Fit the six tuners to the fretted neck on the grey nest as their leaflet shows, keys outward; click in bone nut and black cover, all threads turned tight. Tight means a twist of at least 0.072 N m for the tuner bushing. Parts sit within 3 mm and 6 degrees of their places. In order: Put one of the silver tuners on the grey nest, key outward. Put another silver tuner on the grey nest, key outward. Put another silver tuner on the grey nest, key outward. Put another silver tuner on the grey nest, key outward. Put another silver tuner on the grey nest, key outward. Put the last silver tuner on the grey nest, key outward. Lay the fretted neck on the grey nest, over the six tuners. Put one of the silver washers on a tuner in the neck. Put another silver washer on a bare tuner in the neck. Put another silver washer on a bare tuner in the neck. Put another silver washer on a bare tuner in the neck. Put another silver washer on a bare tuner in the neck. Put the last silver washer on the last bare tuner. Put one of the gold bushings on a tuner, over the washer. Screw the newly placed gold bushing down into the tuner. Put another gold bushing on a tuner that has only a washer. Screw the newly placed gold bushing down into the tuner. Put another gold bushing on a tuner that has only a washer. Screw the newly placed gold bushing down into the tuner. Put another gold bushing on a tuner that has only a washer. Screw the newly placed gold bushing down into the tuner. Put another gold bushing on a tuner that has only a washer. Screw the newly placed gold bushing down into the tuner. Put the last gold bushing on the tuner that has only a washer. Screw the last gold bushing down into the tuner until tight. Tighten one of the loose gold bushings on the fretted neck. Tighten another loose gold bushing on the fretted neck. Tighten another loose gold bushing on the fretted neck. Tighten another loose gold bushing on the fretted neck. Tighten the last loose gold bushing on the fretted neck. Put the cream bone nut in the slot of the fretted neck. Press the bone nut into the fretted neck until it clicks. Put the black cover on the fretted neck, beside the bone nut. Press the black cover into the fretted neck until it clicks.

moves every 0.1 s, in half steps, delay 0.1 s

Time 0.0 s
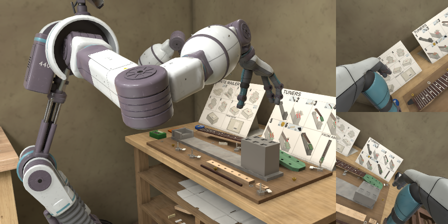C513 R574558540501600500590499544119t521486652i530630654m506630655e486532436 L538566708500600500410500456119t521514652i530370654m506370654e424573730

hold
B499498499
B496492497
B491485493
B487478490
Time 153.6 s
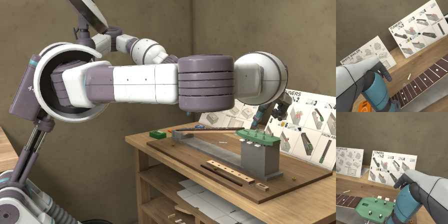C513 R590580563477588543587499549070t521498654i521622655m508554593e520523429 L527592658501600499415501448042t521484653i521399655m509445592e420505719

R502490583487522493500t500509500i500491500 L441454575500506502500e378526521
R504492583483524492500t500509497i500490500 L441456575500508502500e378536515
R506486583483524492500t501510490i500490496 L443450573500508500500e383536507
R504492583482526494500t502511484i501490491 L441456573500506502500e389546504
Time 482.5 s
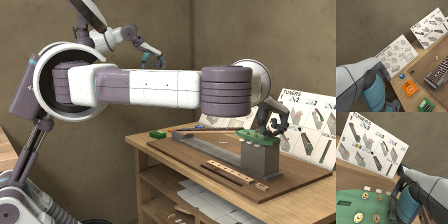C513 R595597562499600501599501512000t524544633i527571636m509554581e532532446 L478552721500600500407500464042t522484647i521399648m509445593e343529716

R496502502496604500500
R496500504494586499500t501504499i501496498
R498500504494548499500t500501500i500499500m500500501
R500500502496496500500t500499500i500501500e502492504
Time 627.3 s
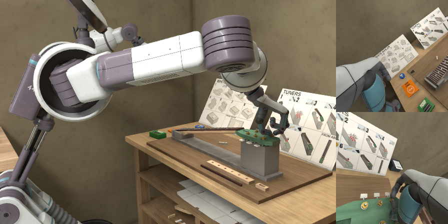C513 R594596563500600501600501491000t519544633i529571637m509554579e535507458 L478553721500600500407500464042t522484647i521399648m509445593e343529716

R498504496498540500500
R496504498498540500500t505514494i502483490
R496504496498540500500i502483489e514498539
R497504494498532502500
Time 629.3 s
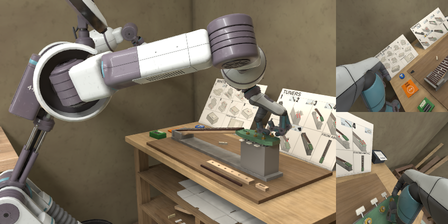C513 R594597562499600500589501454006t524539633i526577636m509555592e540506470 L478553721500600500407500464042t522484647i521399648m509445593e343529716

R504498496502404500500e463508404
R502498496504402500500
R502498498504408500500e463512420
R504500500504416500500e469498443
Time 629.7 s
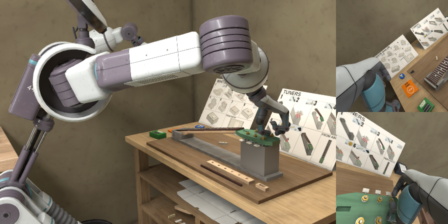C513 R594597562499600499598501520006t524539633i526577636m509555593e534507454 L478552720500600500407500464042t522484647i521399648m509445593e343529716

R504498502504426500500
R502502502504436500500e486500477
R504502498504442502500
R504500500504444500500
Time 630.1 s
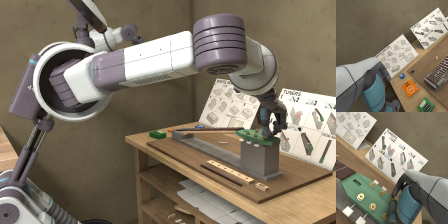C513 R595597563500600499575501567006t524539633i526577636m509555593e529507447 L478553721500600500407500464042t522484647i521399648m509445593e342529716

R502500502504444500500e501542486
R502500504502444502500e505572484
R502500502502444502500e509584493 Le500500500
R502502502502452502500
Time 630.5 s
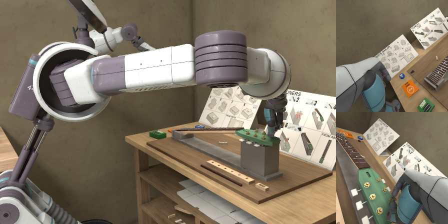C513 R595597563500600499542501591006t524539633i526577636m509555593e529515444 L478553721500600500407500464042t522484647i521399648m509445593e343529716

R502500500502472502500
Rt500502500i500497500
Rt501505500i501495500
R500500500502504500500i501495500
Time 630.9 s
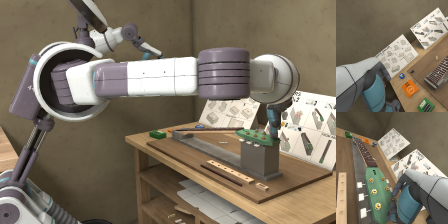C513 R595597563500600500525500597004t524540633i526576636m509555593e531523445 L478552721500600500407500464042t522484647i521399648m509445593e343529716

Rt500504500i501495500
R500502500500504500500t500498500i501495500
Ri501495500
R500502500500504500500t500503498i500496498m500500499
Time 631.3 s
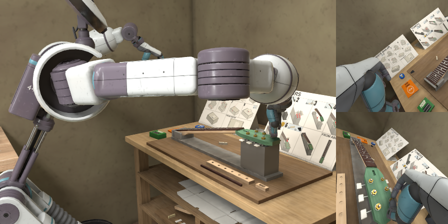C513 R595597563500600501528499596000t524542634i528570636m509555593e531523444 L478552721500600500407500464042t522484647i521399648m509445593e343529716

R500500498500504500500t501511495i501492494m500499496
R500500498500508500500t502516492i502487491
R500500498500520500500t502516492i503486491m500500496
R500500498500532500500t503517492i504484490m500500496
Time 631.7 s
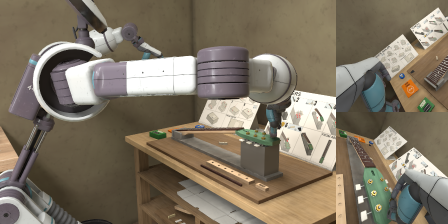C513 R595597563499600501533500595000t523542633i527570636m509554589e530522444 L478552721500600500407500464042t522484647i521399648m509445593e343529716

R500500496500538500500m500500496
R500500496500538500500m500500496
R500500496500538498500m500500496
R500500496498538498500
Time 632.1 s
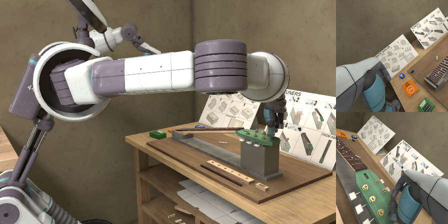C513 R595597563499600501556500583000t521542633i527570636m509554584e529519443 L478553721500600500407500464042t522484647i521399648m509445593e343529716

R500500496498540500500m500500496e500482504
R500500496500540500500
R498500498500538500500
R498500498500538498500i503484490m500501499
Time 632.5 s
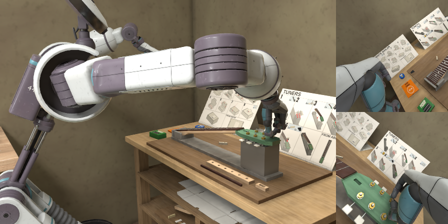C513 R595597562499600501577500564000t521543634i527570636m509554580e529516443 L478553721500600500407500464042t522484647i521399648m509445593e343530716

R498502498498538498500
R496500500498538500500e510492519
R496502504498538500500
R496500504498534500500
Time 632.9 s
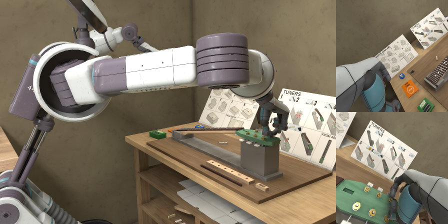C513 R595597561499600501592500540000t522543634i532569636m509555579e530516445 L478552720500600500407500464042t522484647i521399648m509445593e343529716

R496500504500520500500t507517491i498485490
R496502504500508500500t505511495i498488493
R498500504500504500500t502502499i500498499
Rt501499500i501500500
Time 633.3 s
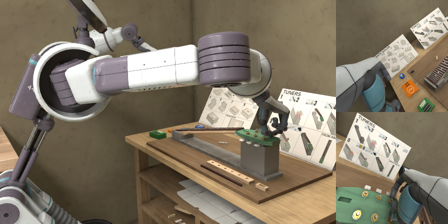C513 R595597561499600501596501527000t520544634i531569636m509555579e532515448 L478553721500600500407500464042t522484647i521399648m509445593e343529716

R496500504498502498500t501499500i501501500
R496500504498504498500t501498500i501502500
R498500504500504500500t501497500i501502500
Rt501495500i500506500m500499503
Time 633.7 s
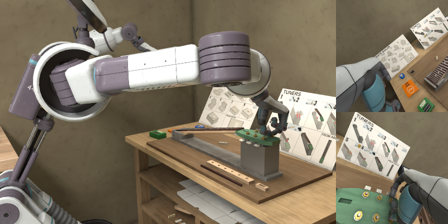C513 R594596562499600500597500524000t521542634i532570636m509555579e532515449 L478553721500600500407500464042t522484647i521399648m509445593e342529716

Rt502495500i499507500m500499507
Rt502498500i497505500m500499509
R500500500t502501500i496502500m500500508
Rm500500506
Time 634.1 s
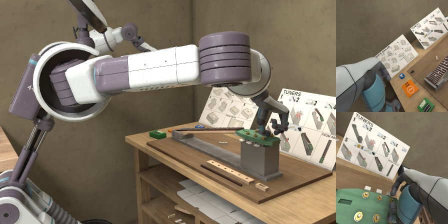C513 R595596562499600501597501524007t523538634i530577636m509554587e532515449 L478552721500600500407500464042t522484647i521399648m509445593e343529716

R500500500500492500500i498500499m500500504
R502500500500462500500i498500499e488494481
R502502500500436500500e482488474
R502500498502430500500
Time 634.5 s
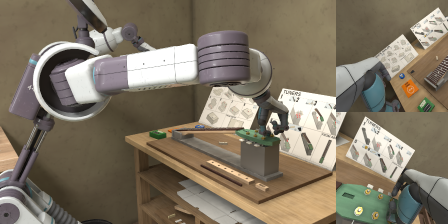C513 R595596562499600500591501541006t524539634i527577635m509554592e531515447 L478552721500600500407500464042t522484647i521399648m509445593e342529716

R502502498502436500500e486502477
R504502500502440500500
R504502502502442500500
R502500502502442502500
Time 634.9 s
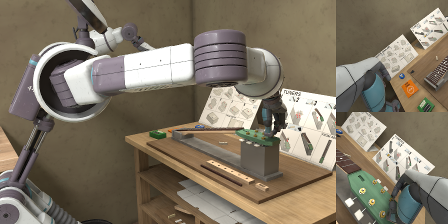C513 R595597562500600499563500578006t524540634i526577635m509554592e529514444 L478552721500600500407500464042t522484647i521399648m509445593e343530716

R500500502502442502500e508552501 Le500498500
R500500502504444502500
R502504500502464502500
R502502500t500501499i500499500
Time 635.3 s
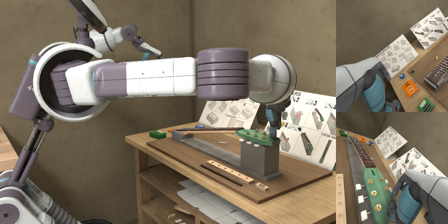C513 R595596563500600500527500596006t524540634i526577635m509554592e530523444 L478552721500600500407500464042t522484647i521399648m509445593e343529716

Rt500505499i500495500e502510502
Rt500505500
R500500500500502500500i500495500
R500502500500504500500t500498500i500495500
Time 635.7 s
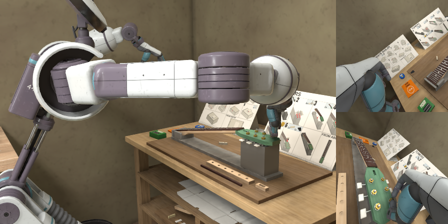C513 R595596563500600500525500597000t524543633i527573635m509554592e531525444 L478552721500600500407500464042t522484647i521399648m509445593e342528716

R500500500500504500500i500495500
R500500500500504500500t500499500i500499500
Rt501506498i501496497m500500499
R500502498500504500500t502513495i502491494m500500496
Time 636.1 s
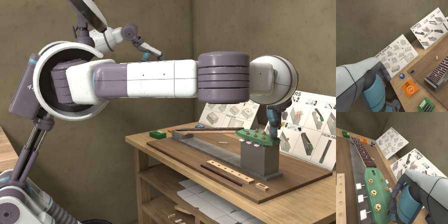C513 R595597563500600500528500596000t524542633i527570636m509554592e531525444 L478553721500600500407500464042t522484647i521399648m509445593e342529716

R500500498500516500500t502516492i503486491
R500500498500530500500m500500496
R500500498500536500500t502516492i503485491m500500496
R500500498500538500500m500500496e493478491
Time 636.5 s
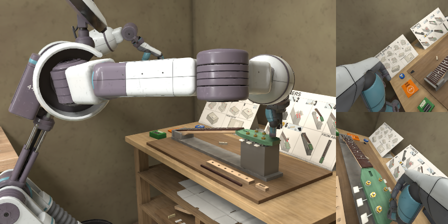C513 R595597563499600500542500591000t523543633i527570636m509554587e530523443 L478552721500600500407500464042t522484647i521399648m509445593e342529716

R500500496500540498500t504517492m500500496
R500500496500538498500
R500502496500538500500m500500496
R500502498500538500500
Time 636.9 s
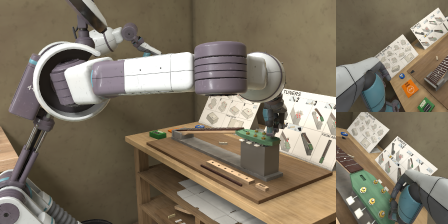C513 R595596563499600501565500576000t521543634i527571636m509554583e529520442 L478552721500600500407500464042t522484647i521399648m509445593e342529716

R498502498500538500500e503492508
R498502498498538500500t507517491m500502498
R498502500498538498500
R498502500498538498500
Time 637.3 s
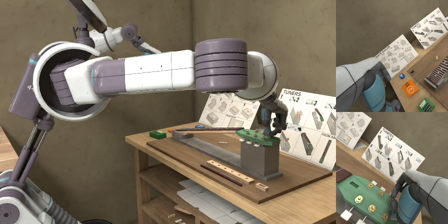C513 R595597562499600501584501555000t520543634i527570636m509555579e529518443 L478552721500600500407500464042t522484647i521399648m509445593e343529716

R498502500500538500500e510492521
R498500502500538500500
R496500504498526500500
R498502504498512500500t506513493i502488493
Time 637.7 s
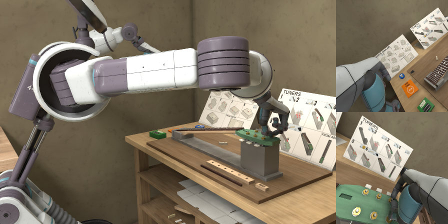C513 R595597561499600501595500530000t520544634i527569636m509556579e531517446 L478552721500600500407500464042t522484647i521399648m509445593e343529716

Rt503505498i501495498
R496500504500504498500t501500500i500501500
Rt501499500
R498500504500502500500t501498500i500501500
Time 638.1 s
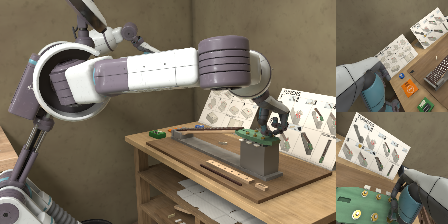C513 R595596561499600501597500526000t520544634i527570636m509556579e532517447 L478552721500600500407500464042t522484647i521399648m509445593e343529716

R500502502500502500500i500501500
R500502502500504500500t500496500i500503500
Rt501493500i499506499m500499503
Rt502494500i499505500m500500507
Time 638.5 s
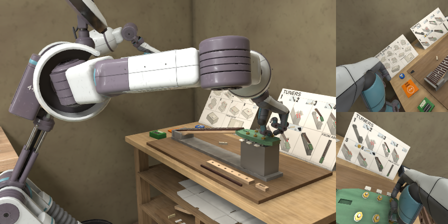C513 R595597562499600501597501524003t521541633i527573636m509556579e532517448 L478552721500600500407500464042t522484647i521399648m509445593e342529716

Rt503496500m500500507
Rt503498500i500501500m499500507
R500498500t502500500m499499506
R498486504500492498500t500502500m500499506
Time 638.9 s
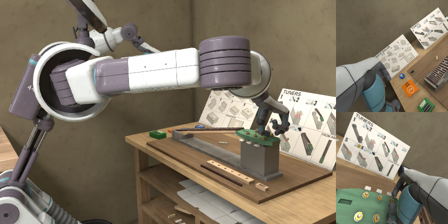C513 R595597562499600501597501524010t524536633i526577635m508555588e532517448 L478552721500600500407500464042t522484647i521399648m509445593e343529716

R495474508500482498500t500504500m500500503
R490478519500462500500m500500502
R483492531500442502500t500502500e495496493
R481502534500434502500e498498498
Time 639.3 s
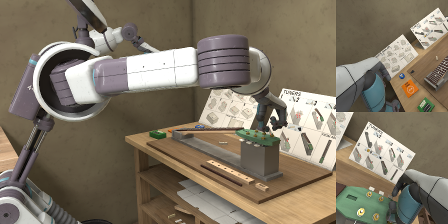C513 R593593565500600500590500543006t525539633i526577635m508554592e531517447 L478552721500600500407500464042t522484647i521399648m509445593e343529716

R483504533502438500500e500504500
R490512521502458500500e502510500
R495526510502480502500e504514502
R498520504e502508500
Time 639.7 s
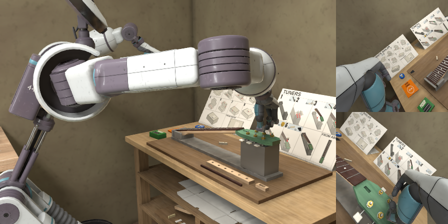C513 R590595571500600499568500573006t524540633i526577635m508554593e531517447 L478552721500600500407500464042t522484647i521399648m509445593e343529716

R500510500502498500500i500499500
R500502500502500500500t500504500i501495500
R500502498500502500500
R500500500500504500500t500504500i501495500
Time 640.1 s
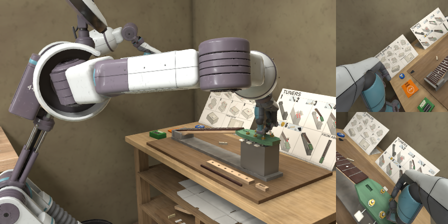C513 R590597571500600501567500574002t524542633i527574635m508554593e532518447 L478552721500600500407500464042t522484647i521399648m509445593e343529716

R500500500500504500500t500503500i500495500
Rt500498500i500495500
R500502500500504500500t500500499i500499500
Rt501506497i501495497m500500499
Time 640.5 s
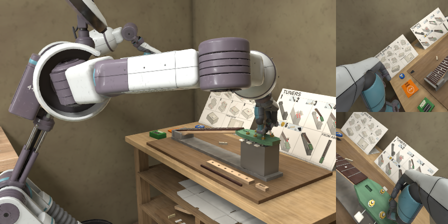C513 R590596571500600500569500573000t524542634i527570636m508554593e532518447 L478552721500600500407500464042t522484647i521399648m509445593e342529716

R498502500500504500500t501512494i502490493m500499496
R500500500500514500500t502516492i503486491
R500500498500526500500m500500496
R498500500500534500500t502517492i502485491m500500496
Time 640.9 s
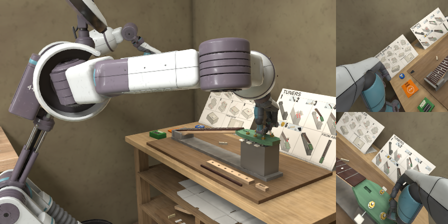C513 R590597571499600501575500567000t525543633i530570636m508554589e532518447 L478552721500600500407500464042t522484647i521399648m509445593e342529716

R496500502500536500500m500500496e509494515
R498500500498536500500m500500496
R500500500498536498500
R500500500498536498500i503484490m500500496
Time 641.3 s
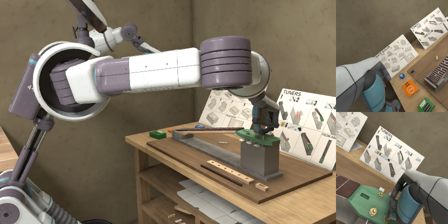C513 R590597571499600501589500545000t523543634i527570636m508554584e533518450 L478552721500600500407500464042t522484647i521399648m509445593e342529716

R498500498498538500500e514494525
R498502500500540500500m500501497
R498502504500540498500e517494534
R498502504498540498500
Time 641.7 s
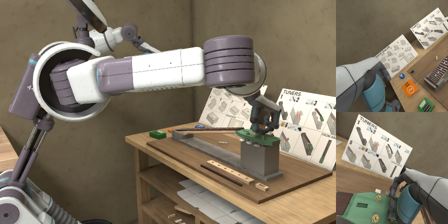C513 R590597570499600501598501518000t525543634i533569636m508555580e535517454 L478552720500600500407500464042t522484647i521399648m509445593e343529716

R498500504498538500500t502517490m500501499
R498502504498528500500
Rt503514493i497486491
R500500504498504500500t501505498i498494497
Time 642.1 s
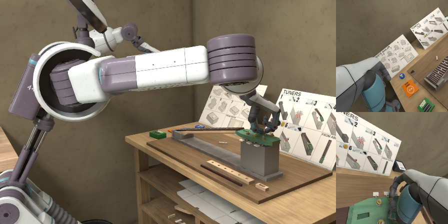C513 R589597570500600501600500494000t524544634i533569636m508556579e538517460 L478552721500600500407500464042t522484647i521399648m509445593e343529716

Rt500499500i501500500m500499501
R500500502500504500500
Rt500498500i501502500e503494506
R500500502500502500500i500503500m500500501
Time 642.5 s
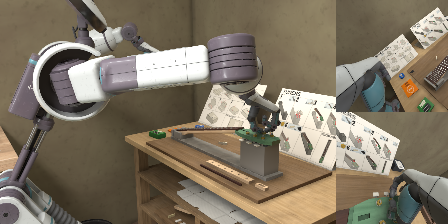C513 R589597570500600501600500492000t524543634i533569636m508555580e539517462 L478552721500600500407500464042t522484647i521399648m509445593e343529716

R500498500500502500500t500496500i497507500m500499507
Rt500497499m500499509
Ri496504499m500500509
Rt500500499m500501506
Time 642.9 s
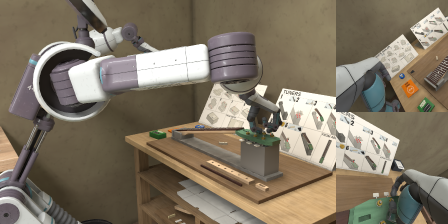C513 R589596570500600501600500491005t524539634i530576636m508554588e539516462 L478552721500600500407500464042t522484647i521399648m509445593e343529716

Ri497501500
R500500500500498500500m500500502
R500500502500472500500
R500500502500440502500i499500500e480506450
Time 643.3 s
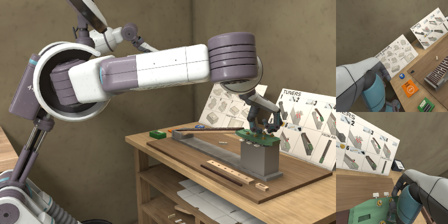C513 R589597571500600501600500494006t524539633i527577636m508554592e539516462 L478553721500600500407500464042t522484647i521399648m509445593e343529716

R502500498500422502500
R504500498502418500500e473506441
R502502500504422500500
R502502500504428500500e481494466 Le500502500
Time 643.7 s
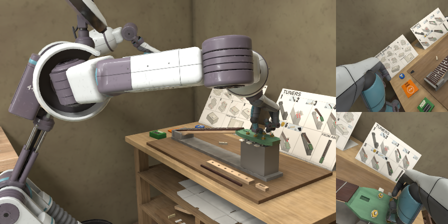C513 R589596571500600499588501547006t524540633i526577636m508554593e534517452 L478552721500600500407500464042t522484647i521399648m509445593e342529716

R504502500504434500500
R504498500504438500500e493498489 Le502500500
R502500500502442502500
R502500500502460502500
